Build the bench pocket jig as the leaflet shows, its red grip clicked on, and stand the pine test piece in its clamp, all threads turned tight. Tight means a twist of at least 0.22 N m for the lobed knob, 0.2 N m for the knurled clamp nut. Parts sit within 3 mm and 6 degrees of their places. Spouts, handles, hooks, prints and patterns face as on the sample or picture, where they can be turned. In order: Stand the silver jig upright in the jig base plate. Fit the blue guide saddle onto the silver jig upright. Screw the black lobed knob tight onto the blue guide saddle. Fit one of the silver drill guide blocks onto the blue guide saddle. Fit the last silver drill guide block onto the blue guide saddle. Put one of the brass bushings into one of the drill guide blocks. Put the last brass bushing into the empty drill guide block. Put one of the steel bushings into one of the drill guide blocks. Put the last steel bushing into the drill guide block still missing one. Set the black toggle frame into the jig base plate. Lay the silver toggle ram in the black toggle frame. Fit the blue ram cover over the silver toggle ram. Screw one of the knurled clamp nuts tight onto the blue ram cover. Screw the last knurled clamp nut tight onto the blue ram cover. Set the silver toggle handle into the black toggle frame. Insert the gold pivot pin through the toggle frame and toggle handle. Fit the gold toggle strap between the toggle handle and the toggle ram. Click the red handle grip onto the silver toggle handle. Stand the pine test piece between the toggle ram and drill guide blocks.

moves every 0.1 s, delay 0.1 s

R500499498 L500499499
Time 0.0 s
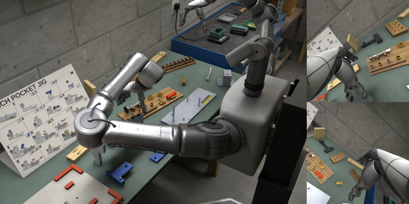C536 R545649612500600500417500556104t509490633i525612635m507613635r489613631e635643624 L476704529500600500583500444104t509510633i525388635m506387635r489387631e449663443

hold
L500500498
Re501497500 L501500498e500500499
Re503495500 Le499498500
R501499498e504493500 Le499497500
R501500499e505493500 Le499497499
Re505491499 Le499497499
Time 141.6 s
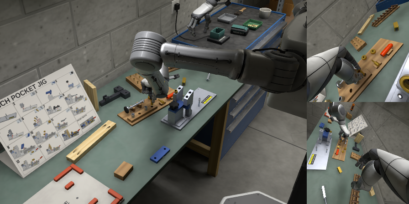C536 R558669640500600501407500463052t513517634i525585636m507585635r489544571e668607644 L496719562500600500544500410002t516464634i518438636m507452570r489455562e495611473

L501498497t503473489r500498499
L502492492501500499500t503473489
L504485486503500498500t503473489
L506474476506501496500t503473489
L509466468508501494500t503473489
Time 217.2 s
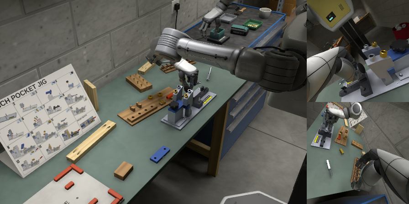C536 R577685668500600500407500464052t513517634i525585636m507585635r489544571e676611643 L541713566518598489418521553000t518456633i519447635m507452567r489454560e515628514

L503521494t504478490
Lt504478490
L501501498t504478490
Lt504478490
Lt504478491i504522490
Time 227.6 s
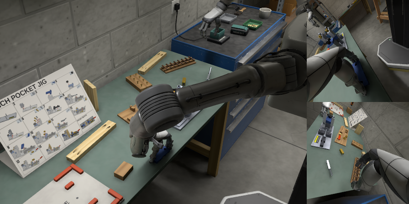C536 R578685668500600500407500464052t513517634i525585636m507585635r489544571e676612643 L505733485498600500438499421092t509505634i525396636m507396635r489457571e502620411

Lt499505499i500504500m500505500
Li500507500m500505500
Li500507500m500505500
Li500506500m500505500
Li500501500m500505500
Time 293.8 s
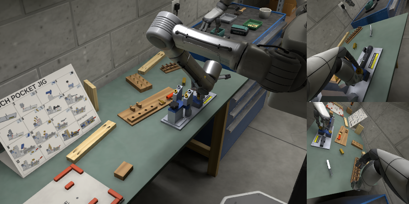C536 R578685668500600500407500464052t513517634i525585636m507585635r489544571e676612643 L553719566499600500522501403010t516468634i517433635m507451567r489453560e508608504

L501500500500555500500
L500500499500557499500t503480494i502517494
L500500499500557499500
L500501499500557500500e496525497
L499501499500557500500
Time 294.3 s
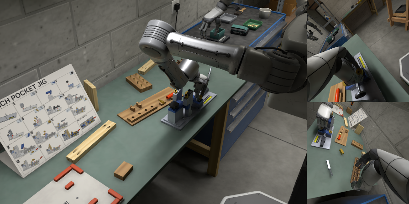C536 R578685668500600500407500464052t513517634i525585636m507585635r489544571e676612643 L554719566499600502431500428010t515469634i517434635m507451567r489453560e502611493

L499501499500557500500
L499501499499557499500
L500500500499557500500
L500500500499557500500
L501501500500557501500
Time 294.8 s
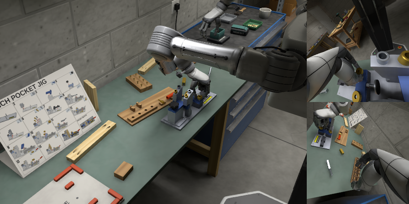C536 R578685668500600500407500464052t513517634i525585636m507585635r489544571e676611643 L553719566501600502402500521010t516468634i517433635m507451567r489453560e508620505

L501500500500556501500
L501500500499557501500e541498543
L501501500499557501500
L501500500499557502500
L501500499500557501500
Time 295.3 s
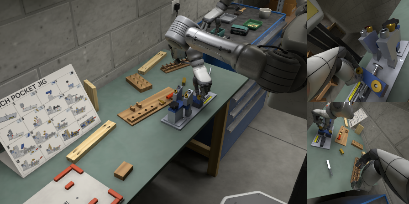C536 R578685668500600500407500464052t513517634i525585636m507585635r489544571e676612643 L553719566502600501466500594009t516467634i516432635m507451567r489453560e525620525

L501501499500555501500t502482495i503519494
L501500499500546501500t502482495
L501500499500534501500t502482494
L501500499500519501500t502482494
Lt502483494i504520493
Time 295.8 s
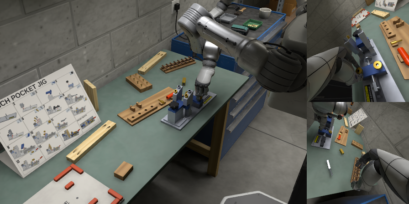C536 R578685668500600500407500464052t513517634i525585636m507585635r489544571e676612643 L553719566501600499543500590009t516466634i516431635m507451567r489453560e537612534

L501501499500502500500t502483494
Lt501483494i503520493
Lt502483494
L501500499t501487496i501515495
L501499499501497501500t500495499i501505499
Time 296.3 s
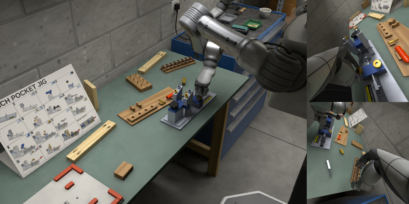C536 R578685668500600500407500464052t513517634i525585636m507585635r489544571e676612643 L553719566501600499546500589009t516467633i516431635m507451567r489453560e538611535

L501498500501493501500t500500501i501500500
L501499499501484501500t500501500i501500500
L501499499501474500500i501500500
L500499499501460500500t500501500i501500500
L500500498500448499500t500503500i501499500
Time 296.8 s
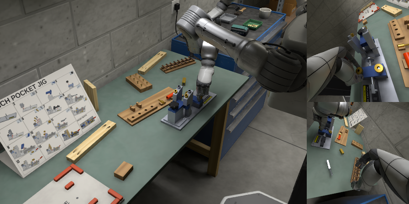C536 R578685668500600500407500464052t513517634i525585636m507585635r489544571e676612643 L554719566500600500519500598012t516468634i518428636m507451567r489453560e536614533

L499500498500443499500
L499500498501442499500i500499499
L499499498501441499500t500501500i499499500m500501504r500501503
L500499497501441499500
L500499497501441499500t500501500m500501506r500502505e465502460
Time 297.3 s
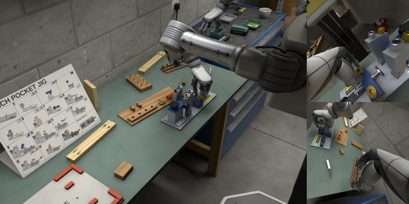C536 R578685668500600500407500464052t513517634i525585636m507585635r489544571e676612643 L553719566499600500425499566015t515471634i518426636m507452570r489454562e520622520

L500499498501441499500t500502500m500500506r500502506
L500499498501441499500i499500499m499500506r500502506
L500499498501442499500m499500505r500501505
L501499497501442499500i499500500m500500502
L501498498502441499500m500500502
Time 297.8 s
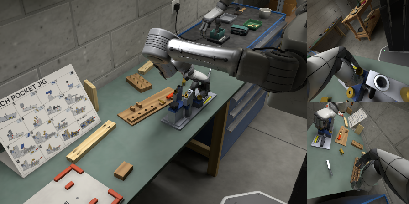C536 R578685668500600500407500464052t513517634i525585636m507585635r489544571e676612643 L553719566499600499406499466017t515473634i517426635m506453578r489456570e504619498

L502498498502441500500m500500502r500500501
L502498499501442500500
L503498499501442500500
L501499499501441500500
L500499497501441501500e514504525
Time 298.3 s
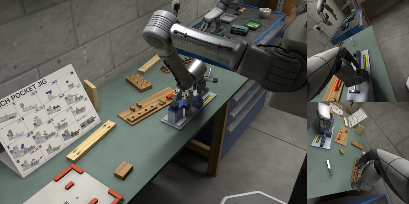C536 R578685668500600500407500464052t513517634i525585636m507585635r489544571e676612643 L554719566501600499474500404017t515473634i516426636m507453580r489456571e505605499

L500499496500444502500e510522520
L500500495500454502500e508529516
L501500496500467502500e509523515
L502499497500482502500
L502499498
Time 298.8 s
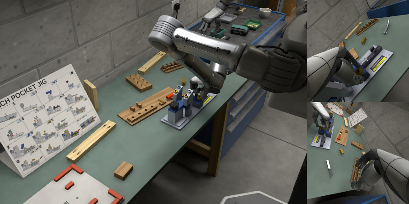C536 R577685668500600500407500464052t513517634i525585636m507585635r489544571e676612643 L553719566501600501561500421018t515473634i516426636m507453580r489456571e510613507

L501499499500499501500
hold
hold
L500498498500501501500i500502500
L500498498500503501500t501496501i500506500
L501498499500506500500t501493501
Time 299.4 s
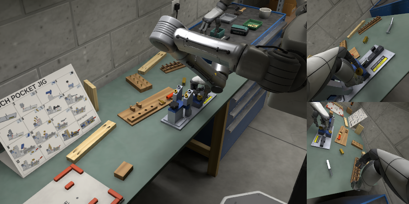C536 R578685668500600500407500464052t513517634i525585636m507585635r489544571e676612643 L553719566500600500563500422017t515473634i516426636m507453580r489456571e511613509

L501499499500509500500t501496500i500506500
L500499498500518500500t501495500i500501500e494494490
L500499498500528500500t501495498i501507498
L500499499500541499500t501487497i502514496m500500497r500500497e486488476
L499499499500552499500t502481494i504521493
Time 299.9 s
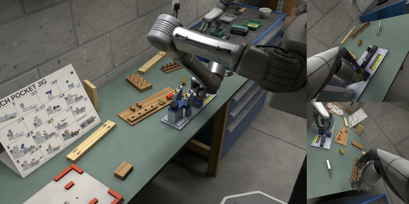C536 R578685668500600500407500464052t513517634i525585636m507585635r489544571e676612643 L554719566499600500540500408011t515468635i516430636m507453580r489456571e508611505

L498498498500557500500t502479493i503520493m500500496r500500497
L498499498500558500500t502478493m500500497r500500497
L498499499500558499500t502479493m500500497r500500497
L497499500500559499500t502479493m500500497r500500497
L497499500500559500500t502479493m500500497r500499497e502521508
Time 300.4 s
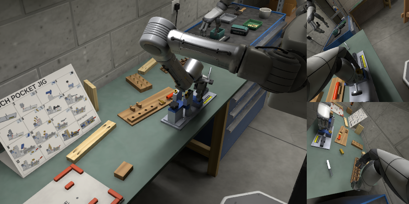C536 R578685668500600500407500464052t513517634i525585636m507585635r489544571e676612643 L554719565499600500445499416009t516468634i517433635m507453575r489456566e502609494

L498499501500558500500t502479493m500500497r500499497
L498499501499557500500t502479493m500500497r500499497
L499499502499558500500t502480493m500500497
L500499502499558500500t502480494m500500497r500499498
L501499502500558500500t502480494m500499498
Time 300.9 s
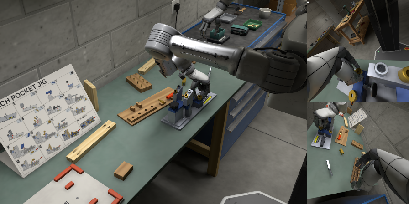C536 R578685668500600500407500464052t513517634i525585636m507585635r489544571e676612643 L553719565500600500400500506009t516467634i516432635m507452570r489455562e508618505

L501499502500558501500t502480494m500499498r500499499e540501547
L502499502500558501500t502480494
L503499502499559501500t502481494
Re497502501 L503499501499559501500t502481494e535500530
L504499501500558501500t502480494
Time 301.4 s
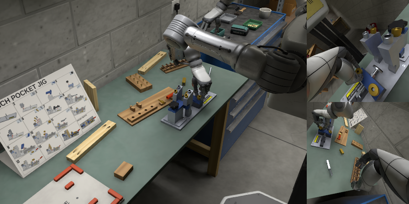C536 R578685668500600500407500464052t513517634i525585636m507585635r489544571e676612643 L553719565501600501455500589009t516467634i516432635m507451567r489454560e526618525

L504499500500556501500t502480494
L504499499500547501500t501481494
L504499499500534501500t501481494
L504499499500519500500t501481494
L504499498t501481494
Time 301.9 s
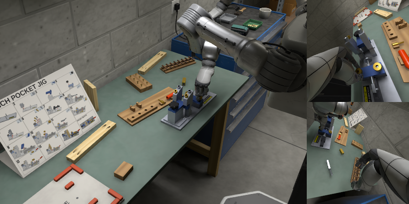C536 R578685668500600500407500464052t513517634i525585636m507585635r489544571e676612643 L553719566500600500540500591009t516467634i516432635m507451567r489454560e537612534

L504499498500502500500t501481494
Lt501481494
L504499498500499500500t501485495i503516495
L504499498500497500500t500495499i501505499
L503499498500493500500t500501500i499500500
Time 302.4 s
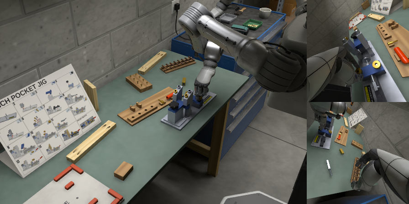C536 R577685668500600500407500464052t513517634i525585636m507585635r489544571e676612643 L553719566499600500547500589009t516467634i516432635m507451567r489454560e538611535

L503499498501484499500i499500500
L503499498501474499500t500501500i499500500
L501499499500460500500t500501500i500500499
L500500499500448500500t499503500i500498499
L499500499501442499500t499504500i500496499m500501503r500501503
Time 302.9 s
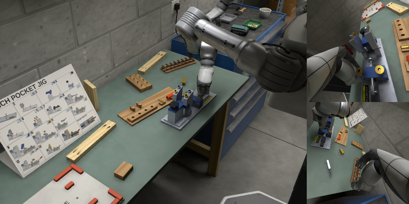C536 R578685668500600500407500464052t513517634i525585636m507585635r489544571e676612643 L554719566499600500510500600012t515469634i516429636m507451567r489454560e534616532

L499500498501441499500m500501505r500501506e467514472
L499499497501441499500i501499500m500501506r500501506
L500499498501441499500m500500507r500501506
L500499498501441499500i500501500m500499505r500501505
L501499498501442499500m500499504
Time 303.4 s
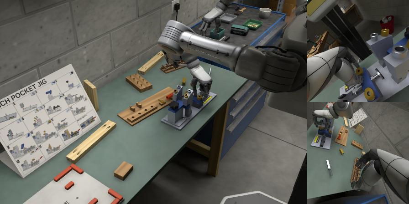C536 R578685668500600500407500464052t513517634i525585636m507585635r489544571e676612643 L553719566499600500418499557017t515472634i517425635m507453574r489455567e516621516

L501499498501442499500
L500499498502441499500m500500502
L500499498502441500500
L501498498501441500500m500501502
L503498498501441499500
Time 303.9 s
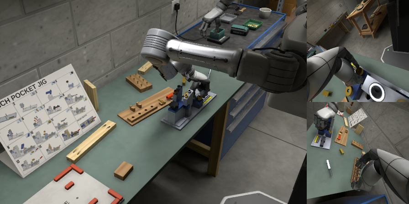C536 R578685668500600500407500464052t513517634i525585636m507585635r489544571e676612643 L553719566499600499410499456018t515473634i516426635m507452579r489456571e502617495

L503498499502441499500
L502498499502441500500r500501501e515475523
L501498499501441501500
L500499497501441501500e516505527
L500500497501444502500e511522522
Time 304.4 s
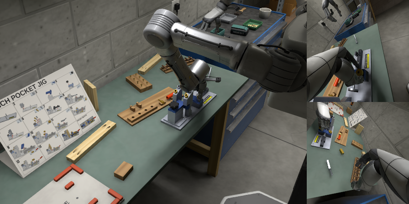C536 R578685668500600500407500464052t513517634i525585636m507585635r489544571e676612643 L554719566502600500495500400017t515473634i516426635m507453580r489457571e507604501

L500500496500454502500e508527517
L500500496499466502500e508521515
L501499497499482502500
L502499498500494502500
hold
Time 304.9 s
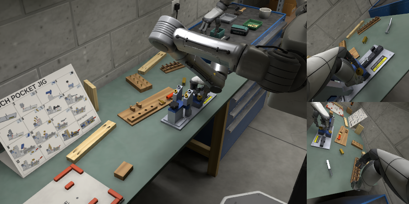C536 R578685668500600500407500464052t513517634i525585636m507585635r489544571e676612643 L553719566501600500563499422017t515473634i516426635m507453580r489457572e510613508

hold
L500499499500501500500t500498500
L500499499500503500500t501494500i500504500
L500499499500506500500i500507500
L500499498500509500500t501495500i501509500
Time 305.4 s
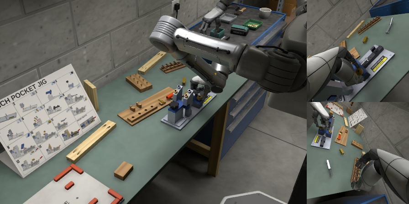C536 R578685668500600500407500464052t513517634i525585636m507585635r489544571e676612643 L554719566500600500562500421015t515471634i516426635m507453580r489457572e511613509

L500499499500518500500t500500499i500501500e493492490
L500500499500528500500t501492498i501505498m500500499r500499499
L500499499500541500500t502485496i502512496m500500497r500500497e487490477
L500499498500551499500t502479494i503518494m500500496r500500497e485491472
L499499499501557499500t502480493r500500497
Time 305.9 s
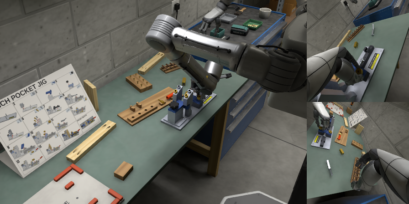C536 R578685668500600500407500464052t513517634i525585636m507585635r489544571e676612643 L554719566499600500525500403009t516468634i517431635m507453579r489456570e507610502

L499499499500559499500t502479493m500500497r500500497
L499499499500559500500t502480494m500500497r500500497
L499499499500558500500t502480494m500500497r500500497
L499499500500558499500t502480494m500500497r500499497e502522508
L499499500499558499500t502479493m500500497r500499497
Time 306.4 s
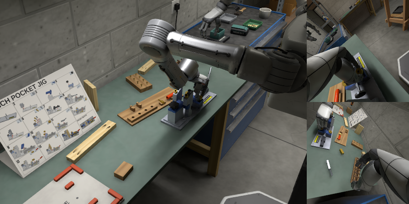C536 R578685668500600500407500464052t513517634i525585636m507585635r489544571e676612643 L554719566499600500429499430009t516467634i517432635m507453574r489457565e502611494

L499499500499558500500t502480494m500500497r500499497
L500499501499558500500t502480493m500500497
L501499501499558500500t502481494i502518494m500499497r500499498
L501499501499559500500t502481494
L501499500500559501500t502481494r500498499
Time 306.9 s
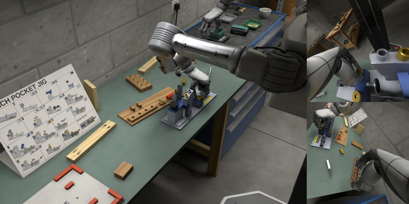C536 R578685668500600500407500464052t513517634i525585636m507585635r489544571e676612643 L553719566500600501404500526008t516466634i517431635m507453569r489455561e511619510

L502499500500558501500t502481494
L502499500499558501500t502481494
L502499500499558501500t502481494e535499531
L503499500500558501500t502481494
L503499500500556501500t502481494
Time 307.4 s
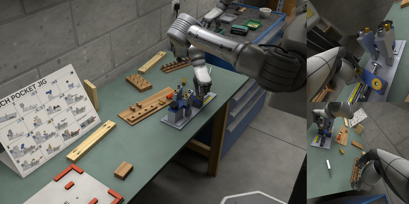C536 R578685668500600500407500464052t513517634i525585636m507585635r489544571e676612643 L553719566501600500475500597009t516466634i517431635m507452568r489453560e528618528

L503499499500547501500t502481494
L503499499500535501500t502481494
L502499499500519501500t502481494
Lt502481494
L502499499500501500500t502481494
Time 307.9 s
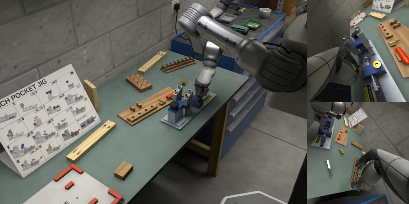C536 R578685668500600500407500464052t513517634i525585636m507585635r489544571e676612643 L553719566500600500545500589009t516466634i517431635m507452568r489453560e538611534

Lt502481494
Lt501486496i502514496
L502499499500497500500t501495499i501505499
L502499499500493500500t500501500i500499500
L502499498500485500500
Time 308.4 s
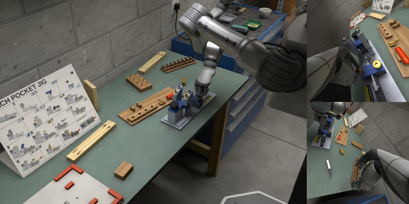C536 R578685668500600500407500464052t513517634i525585636m507585635r489544571e676612643 L553719566500600500544500590010t516467634i517430635m507452568r489453560e538612534

L501499498501474500500t500501500
L500500499501460500500t500501500i500500499
L500500499501448499500t500503500i500498500
L500500498501443499500i500498500e471519478
L499499498500441499500
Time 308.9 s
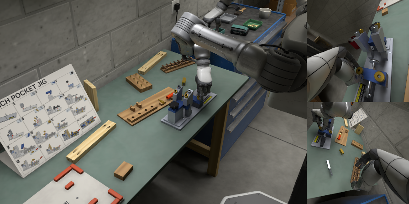C536 R578685668500600500407500464052t513517634i525585636m507585635r489544571e676612643 L554719566499600500479500598014t515470634i516427635m507452568r489453560e531618530

L499499498500441499500t500502500m500501505r500502504
L500500498501441499500t500502500m500501506r500501505
L500499498501441499500m499500507r500501506e464502458
L500499497501441499500m499500507r500501506
L500498497501441500500m500500502r500501505
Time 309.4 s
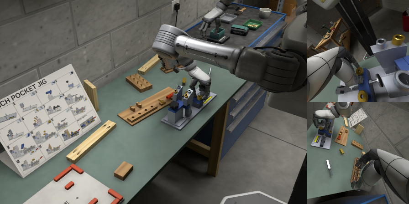C536 R578685668500600500407500464052t513517634i525585636m507585635r489544571e676612643 L553719566499600499404500529017t515472634i516426635m507453575r489455566e513622512

L501498498501442500500m500500502r500501504
L501499498502442499500m500500502r500501502
L501499498502441499500
L501498498502441500500m500500502
L502498499502441500500
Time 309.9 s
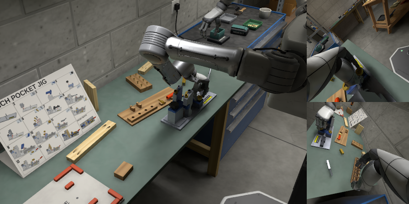C536 R578685668500600500407500464052t513517634i525585636m507585635r489544571e676612643 L553719566500600499428499430017t515472634i517425635m507453579r489456571e502615493

L503498499501441500500
L502498499501441500500
L500499498501442501500e515505526
L500500497500444502500
L500500495500454502500e508526517
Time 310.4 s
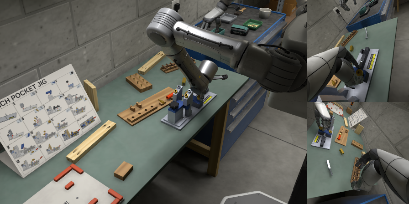C536 R578685668500600500407500464052t513517634i525585636m507585635r489544571e676612643 L554719566502600500526500404017t515473634i517425635m507453580r489457571e508605504

L501499496500466502500e505526511
L501499497500482502500
L502499498500494502500
hold
hold
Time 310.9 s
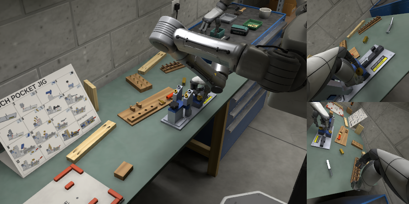C536 R578685668500600500407500464052t513517634i525585636m507585635r489544571e676612643 L554719566500600500563500423017t515473634i517425635m507453580r489457571e510614509

hold
hold
L500499499500501500500t501497500i500503500
L499499499500502500500t501496500i500506500
L499499499500505500500t501496500i500507500
L500499499500510500500t501496500
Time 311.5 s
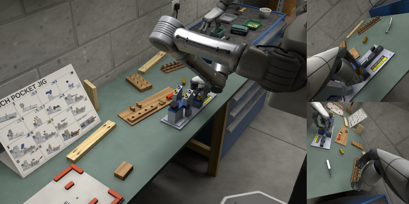C536 R578685668500600500407500464052t513517634i525585636m507585635r489544571e676612643 L553719566500600500561500421012t515470634i517429636m507453580r489457571e510614509

L500499499500518500500t500501500i500501500
L500499499500528500500t500493498i501508497m500500499r500500499e491490485
L500499499500541500500t501485496i502515495m500500497r500500497
L500499498500552499500t502480494i503519494m500500496r500500497e486491473
L499499498500557499500t502480494i503517495r500500497
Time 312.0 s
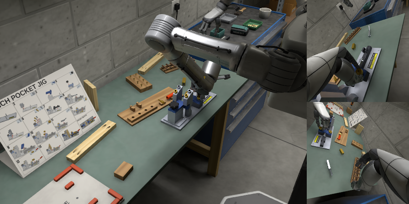C536 R578685668500600500407500464052t513517634i525585636m507585635r489544571e676612643 L554719566499600500525500403010t515469634i517433635m507453578r489456570e507610502

L499499498500558499500t502480494m500500497r500500497
L499499499500558499500t502480494m500500497r500500497
L498499499500558499500t501480494m500500497r500500497
L498499499500559500500t501480494i502517494m500500497r500499497
L499500500500559500500t501481494m500500497r500499497e510521522
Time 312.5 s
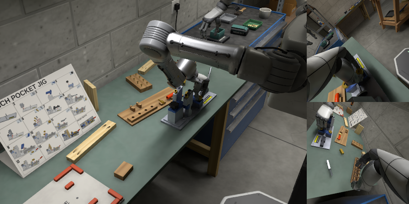C536 R578685668500600500407500464052t513517634i525585636m507585635r489544571e676612643 L554719566499600500422500437009t516468634i517433635m507453573r489456564e502611494

Re496500501 L499500500499558500500t502481494m500500497r500499497
L499499501499558500500t501482494m500499497r500499498
L499499501499558500500t501482494
L500499501499558500500t501482494m500499498r499498499
L501499501499558501500t501483494
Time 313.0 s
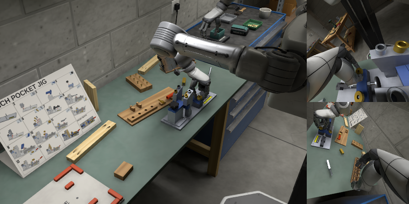C536 R578685668500600500407500464052t513517634i525585636m507585635r489544571e676611643 L553719566501600501407500537009t516467634i516432635m507452568r489455561e511619510

L501499501500558501500t501483495
L502499500500558501500t501483495
L502499500500558501500t501483495e535497531
L502499500500559502500t501483494i503519493
L502500500500557502500t501483494
